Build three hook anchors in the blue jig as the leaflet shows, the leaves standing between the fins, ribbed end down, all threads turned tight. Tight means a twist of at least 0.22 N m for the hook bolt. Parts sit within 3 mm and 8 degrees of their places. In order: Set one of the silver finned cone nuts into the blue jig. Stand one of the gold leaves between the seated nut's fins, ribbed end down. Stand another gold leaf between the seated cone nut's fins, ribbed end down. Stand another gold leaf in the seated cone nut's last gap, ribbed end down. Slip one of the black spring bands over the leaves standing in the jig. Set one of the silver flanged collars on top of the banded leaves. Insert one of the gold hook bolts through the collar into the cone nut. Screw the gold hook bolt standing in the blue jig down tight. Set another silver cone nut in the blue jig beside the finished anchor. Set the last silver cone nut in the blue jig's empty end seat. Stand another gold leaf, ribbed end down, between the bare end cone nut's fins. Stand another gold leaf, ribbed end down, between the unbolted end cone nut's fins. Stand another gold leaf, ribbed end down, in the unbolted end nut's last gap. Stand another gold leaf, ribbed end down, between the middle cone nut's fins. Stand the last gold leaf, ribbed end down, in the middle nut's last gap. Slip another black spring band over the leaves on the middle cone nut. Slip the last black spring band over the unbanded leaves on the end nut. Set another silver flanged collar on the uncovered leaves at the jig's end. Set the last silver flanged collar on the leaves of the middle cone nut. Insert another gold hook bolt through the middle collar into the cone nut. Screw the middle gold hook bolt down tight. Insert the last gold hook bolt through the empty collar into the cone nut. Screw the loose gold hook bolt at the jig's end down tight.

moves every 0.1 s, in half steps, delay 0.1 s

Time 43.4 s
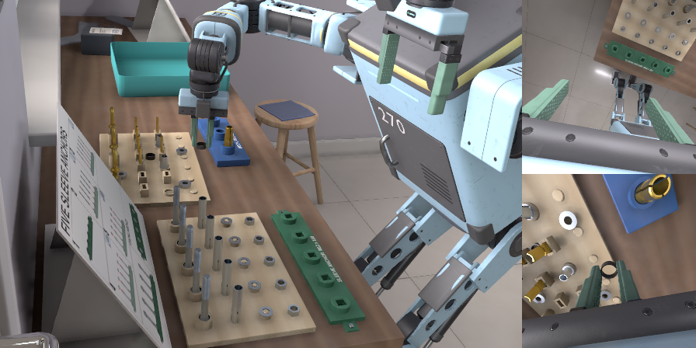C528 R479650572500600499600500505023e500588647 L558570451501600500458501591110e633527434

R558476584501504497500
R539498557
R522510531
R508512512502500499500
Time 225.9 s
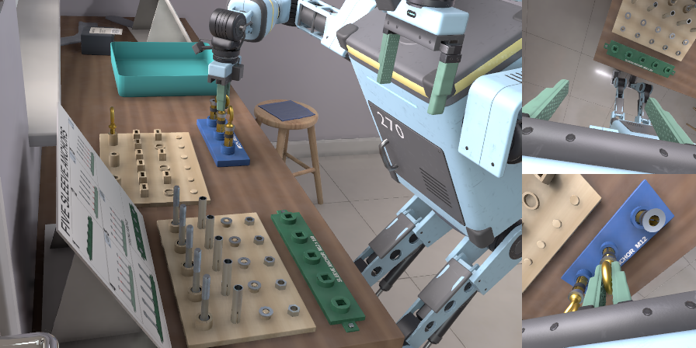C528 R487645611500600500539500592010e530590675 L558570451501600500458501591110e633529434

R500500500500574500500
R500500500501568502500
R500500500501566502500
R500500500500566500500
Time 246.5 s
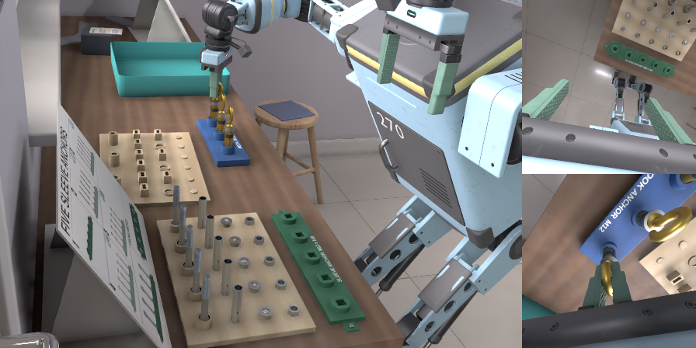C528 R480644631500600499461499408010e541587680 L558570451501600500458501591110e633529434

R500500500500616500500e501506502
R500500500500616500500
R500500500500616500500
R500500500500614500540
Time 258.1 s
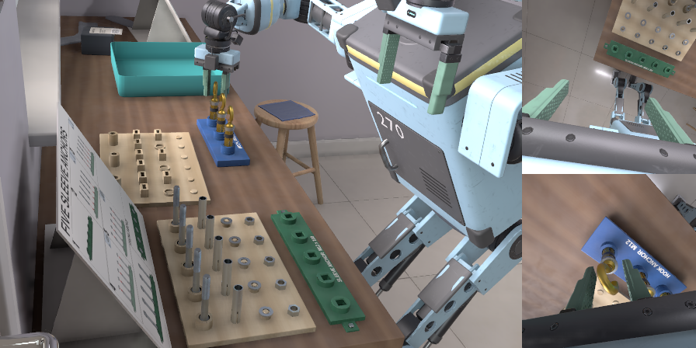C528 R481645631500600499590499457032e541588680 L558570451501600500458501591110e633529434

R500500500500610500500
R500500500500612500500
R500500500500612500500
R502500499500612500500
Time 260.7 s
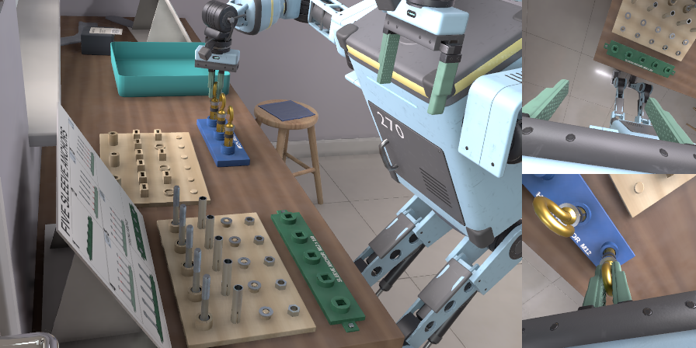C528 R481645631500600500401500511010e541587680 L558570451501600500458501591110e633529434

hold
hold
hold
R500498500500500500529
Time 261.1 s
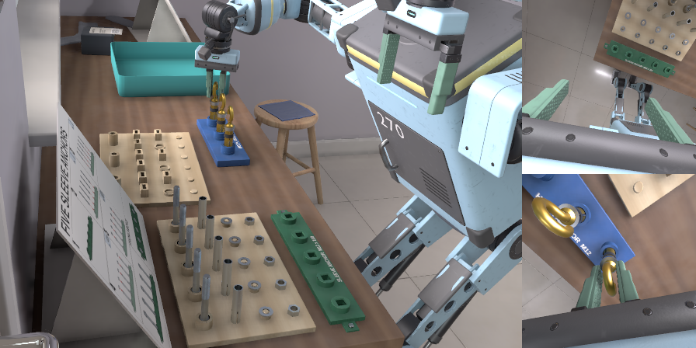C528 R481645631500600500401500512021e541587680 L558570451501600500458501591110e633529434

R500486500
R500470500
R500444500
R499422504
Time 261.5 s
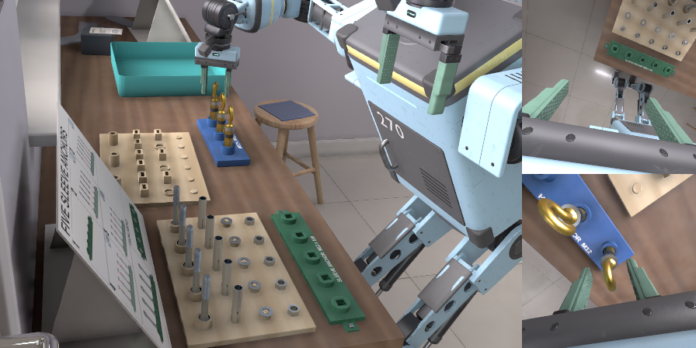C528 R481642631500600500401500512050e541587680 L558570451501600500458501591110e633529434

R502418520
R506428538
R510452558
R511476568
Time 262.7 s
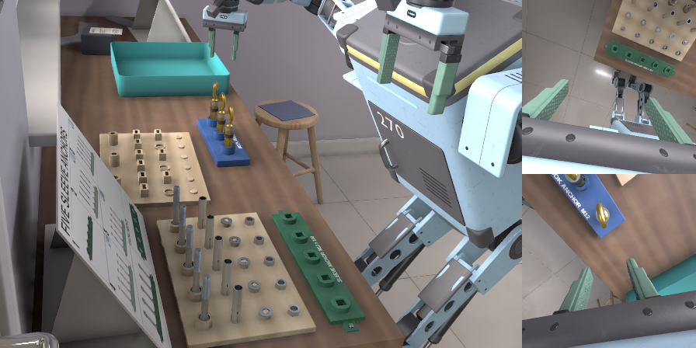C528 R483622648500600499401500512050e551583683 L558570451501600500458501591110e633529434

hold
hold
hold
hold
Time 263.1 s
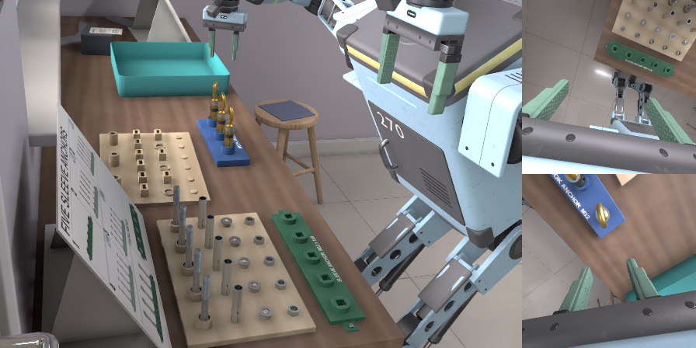C528 R483622648500600500401500512050e551583683 L558570451501600500458501591110e633529434

done
